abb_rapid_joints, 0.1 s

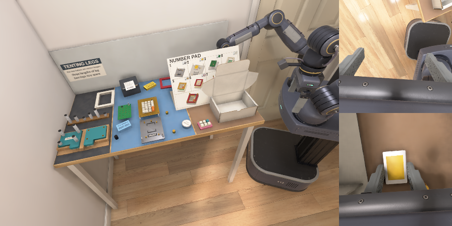R joints -9 54 13 65 -31 55 0, 640 -51 869, 24 14 -96, 50 -86 0, 39. L joints 27 -16 8 92 -17 96 -23, 267 394 1110, 0 0 -100, 0 -100 0, 110. Torso joints 428. Base. Camera 510 1010 1590, 30 -64 -71, -94 -33 -10
T_ROB_R: MoveAbsJ [-9.2,53.5,12.7,65.1,-31.2,55.4,-0.2], vmax, fine, tool0;
T_ROB_R: g_MoveTo 39.0;
T_ROB_L: MoveAbsJ [27.3,-15.5,7.8,91.8,-16.9,96.3,-22.7], vmax, fine, tool0;
T_ROB_L: g_MoveTo 110.0;
Set_torso [428.5];
Set_base [0.0,0.0,0.0];

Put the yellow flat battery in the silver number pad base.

T_ROB_R: MoveAbsJ [-9.3,53.2,12.8,64.6,-31.0,56.2,-0.4], vmax, fine, tool0;
T_ROB_R: g_MoveTo 33.1;
